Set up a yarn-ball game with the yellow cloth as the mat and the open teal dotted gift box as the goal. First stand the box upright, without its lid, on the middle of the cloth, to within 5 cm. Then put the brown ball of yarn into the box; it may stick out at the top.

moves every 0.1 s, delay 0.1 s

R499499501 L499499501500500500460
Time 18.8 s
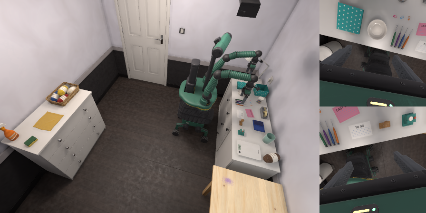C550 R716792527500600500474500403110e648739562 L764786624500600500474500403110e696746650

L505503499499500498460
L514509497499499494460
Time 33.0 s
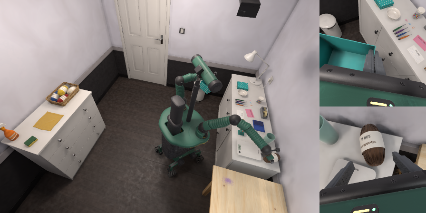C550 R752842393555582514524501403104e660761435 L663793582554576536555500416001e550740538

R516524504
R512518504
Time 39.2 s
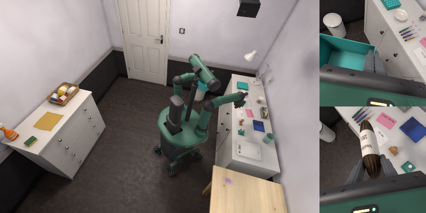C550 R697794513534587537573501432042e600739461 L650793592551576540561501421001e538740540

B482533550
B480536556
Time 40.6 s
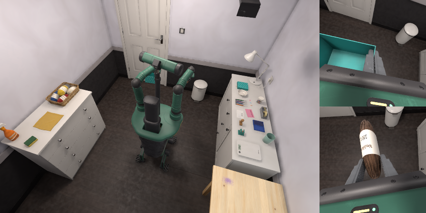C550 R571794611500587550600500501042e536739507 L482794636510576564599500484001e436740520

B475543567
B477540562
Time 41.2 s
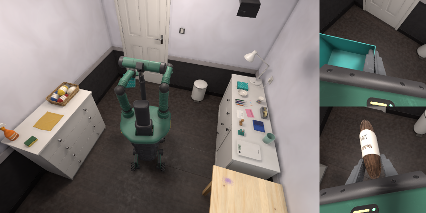C550 R512794619486587548596500528042e508739509 L419794618492576564599500512001e409740496

B490519528
B493514521
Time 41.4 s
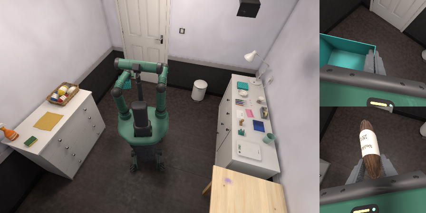C550 R500794618484587547594500533042e504739509 L408794613489576564598500517001e405740491

R502499500 B496508513
hold
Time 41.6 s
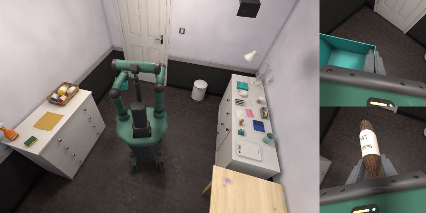C550 R494794618482587547593500536042e501739509 L402794610487576563598500520001e403740489

B501503505
B503509512
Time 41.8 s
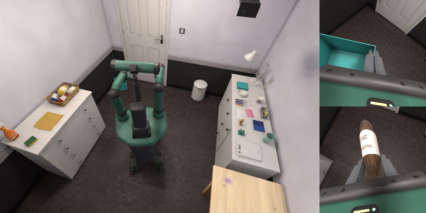C550 R493794618482587547593500537042e501739509 L401793609487576563598500521001e402740489

B505515520
B507521528
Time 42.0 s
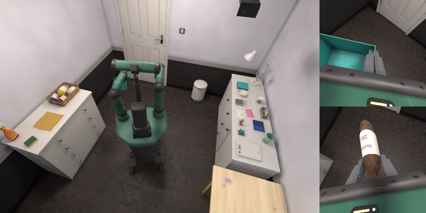C550 R490794620480586546592501539042e497739511 L398793609484576563597501523001e399740488

B508527536
B509532543
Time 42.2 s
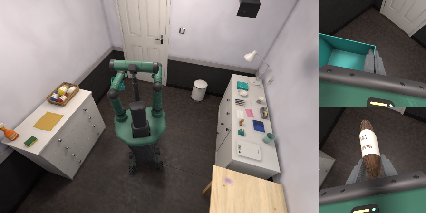C550 R477794623478586545590501543042e490739515 L386793607481576562596501528001e394740486

B511536550
B512540557
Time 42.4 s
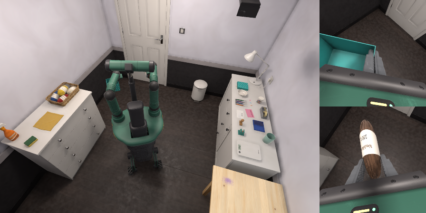C550 R460794625475587543587500550042e480739519 L370793603477576560594500535001e386740483

B512544562
B513548567
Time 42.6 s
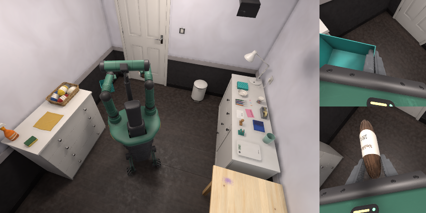C550 R438794627471587541582500557042e468739523 L351794597472576558590500543001e378740478

B514552571
B514554575
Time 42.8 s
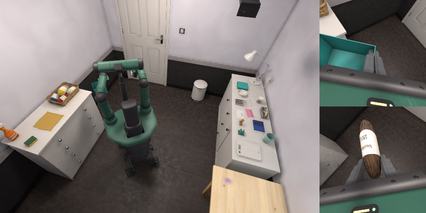C550 R413794627467587537575501566042e453739526 L329793587466576555585500553001e368740471

B514556578
B515557579
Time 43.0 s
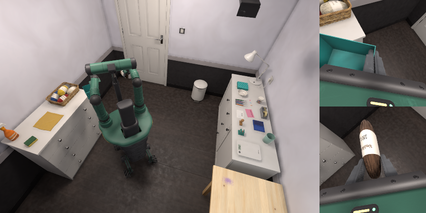C550 R384794623463587533567500574042e436739528 L306794573460577550578500563001e359740463

B515558579
B515558580
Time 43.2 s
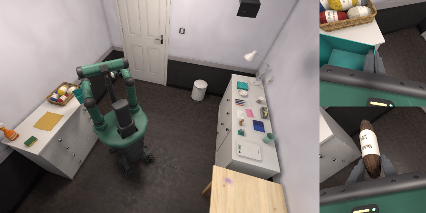C550 R356794615459587528557500582042e419739527 L284794556454576545570500572001e350740454

B515558579
B515556577
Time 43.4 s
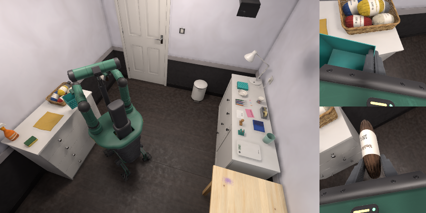C550 R328794604456587523546500589042e402739525 L265794537448576539560500580001e343740443

B514554575
B514552572
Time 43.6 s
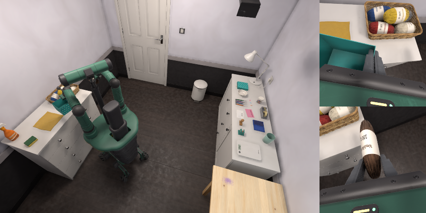C550 R303794590453587517535500594042e386739520 L248794516444577532550500587001e337740432

B513549567
B512545562
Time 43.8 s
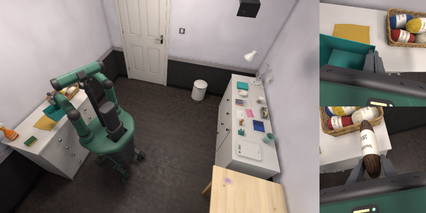C550 R282794574452587512525500597042e372739515 L235794494441576526540500592001e333740422

B511541557
B510536551
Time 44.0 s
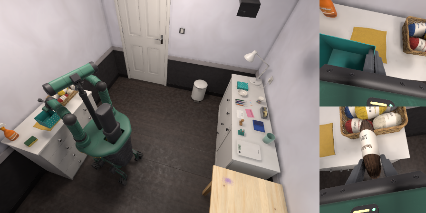C550 R265794559451587508516500599042e361739509 L226794475439576520531500595001e331740413

B509531544
B508526537
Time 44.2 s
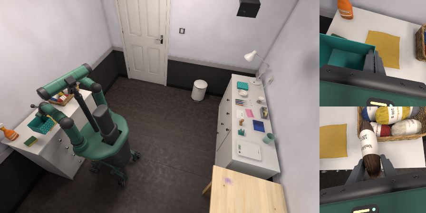C550 R253794545450587504508500600042e353739504 L220794459438576516524500597001e330740406

B507521529
B505516521
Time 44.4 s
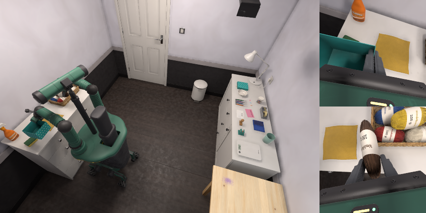C550 R244794536450587501503500600042e348739500 L217794448437576512519500598001e329740401

B503510513
hold
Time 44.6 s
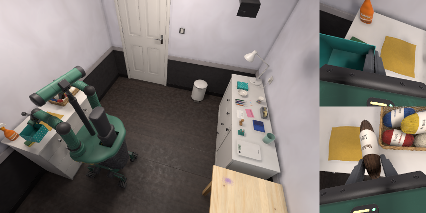C550 R240794530450587500500500600042e345739498 L215794441436576510516500599001e329740399

hold
hold
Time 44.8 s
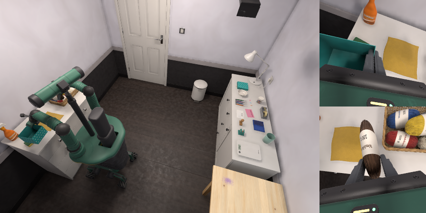C550 R240794529450587500499500600042e345739498 L215794440436576510515500599001e328740399

hold
hold
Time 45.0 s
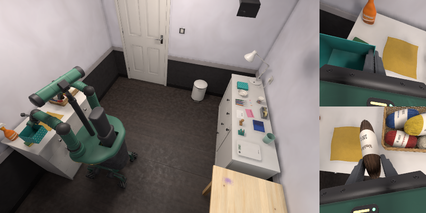C550 R240794530450586499499500600042e345739498 L215793441436576510516500599001e328740399

hold
hold
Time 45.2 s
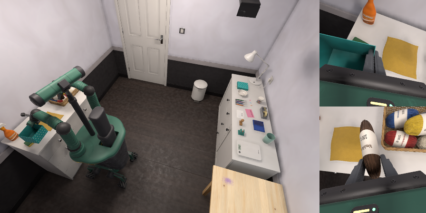C550 R240794530450587499499500600042e345739498 L215794441436576510515500599001e328740399

hold
R501498500498504500500 L500500512500503500500
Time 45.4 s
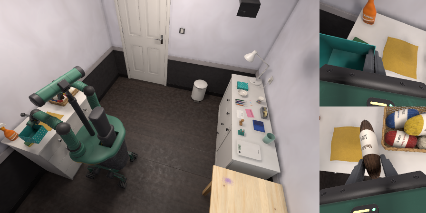C550 R240794530450587499499500600042e345739498 L215794441436576510515500599001e328740399

R501498499495508499500 L498503525500507500500
R501499500493512498500 L496506538500511500500
